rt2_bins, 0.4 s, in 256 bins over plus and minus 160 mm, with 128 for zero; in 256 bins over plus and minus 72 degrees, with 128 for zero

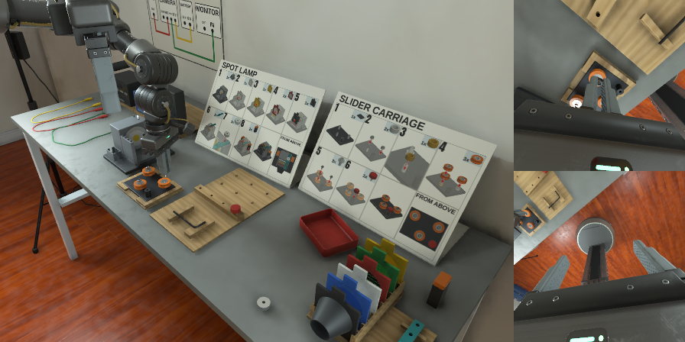R 360 -140 476, 0 0 -100, 0 -100 0, 110. L 476 251 75, 0 0 -100, -70 -71 0, 9. Base. Camera 346 -700 680, 33 77 -55, 92 -40 0

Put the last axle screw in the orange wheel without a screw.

0 128 128 128 128 128 128 0 124 133 117 128 128 131 255 128 128 128
